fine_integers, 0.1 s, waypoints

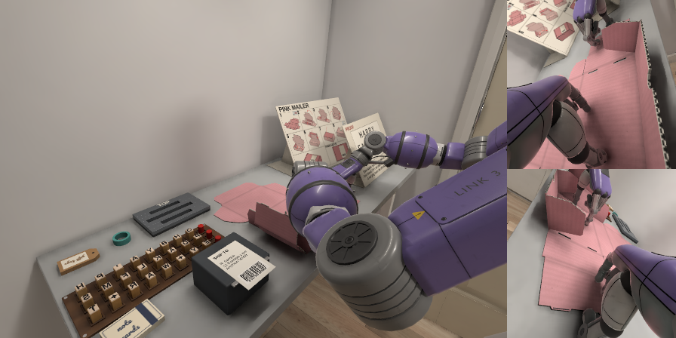R 513 -180 0, 13 11 -99, 38 91 15, 28, tips 14 17 106, 16 77 108, 6 43 75, -10 40 66. L 500 69 17, 11 7 -99, -52 86 0, 42, tips 12 -10 124, 14 -90 125, 6 -44 73, -10 -41 64. Base. Camera 177 614 449, 62 -68 -39, -73 -68 1
51258,-18005,10,6091,29679,2085,2813,1440,1696,10646,1604,7672,10763,613,4346,7455,-970,4035,6626,49968,6904,1691,-8056,29043,511,4166,1186,-1006,12418,1420,-8981,12533,640,-4364,7317,-982,-4073,6426,0,0,0

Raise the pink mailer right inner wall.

51303,-17475,293,6084,29732,2217,2814,1850,1804,10686,1603,7674,10758,604,4315,7405,-969,3967,6541,49667,7420,235,-8098,29135,517,5164,1489,-112,12436,1460,-9185,12527,642,-4366,7284,-979,-4072,6363,-60,3,2
